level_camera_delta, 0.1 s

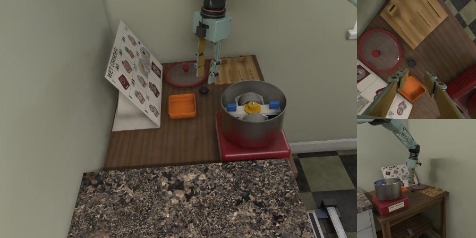R 41 733 1019, -14 98 -11, 63 0 -77, 57. Camera 850, -7 69 72, 100 10 0

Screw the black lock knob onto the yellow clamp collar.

R491516515514470488500
